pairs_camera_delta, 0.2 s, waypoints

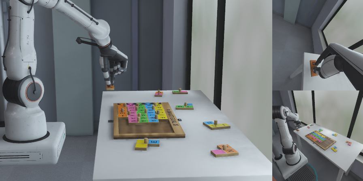R -123 -41 1940, 0 97 22, 44 -20 87, 0, tips 21 53 176, 23 80 178, 9 62 96, -14 57 86, -30 57 77. Base. Camera 448, 0 -98 -22

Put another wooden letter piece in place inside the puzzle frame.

position x=+5 y=-8 z=-34 rotation rx=-0.1 ry=-0.1 rz=+0.1 thumb thumb_x=+0 thumb_y=+7 thumb_z=-2 index index_x=+1 index_y=-7 index_z=-2 middle middle_x=+0 middle_y=+1 middle_z=-4 ring ring_x=-1 ring_y=+1 ring_z=-3 little little_x=+0 little_y=+1 little_z=-3 | base forward=+0 left=+0 turn_left=+0.0
